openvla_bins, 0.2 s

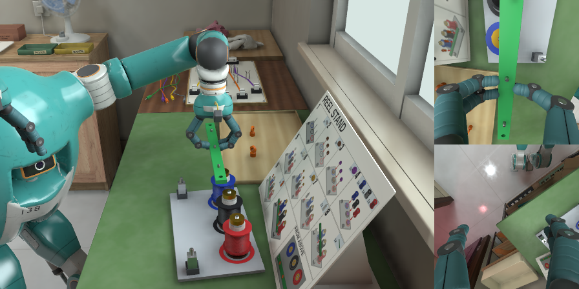R -348 31 710, 2 89 46, 54 -39 74, 126, tips 0 -75 146, 12 74 147, -12 74 147. L -7 10 1088, 1 89 45, -99 6 -8, 18, tips 0 18 129, 12 -18 130, -12 -18 130. Base. Camera 628, -2 -89 -46

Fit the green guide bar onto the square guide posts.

128 128 128 128 128 128 255 128 128 128 128 128 128 128 128 128 113 143 96 129 126 126 7 128 128 128 128 128 128 128 128 128 128 128 128
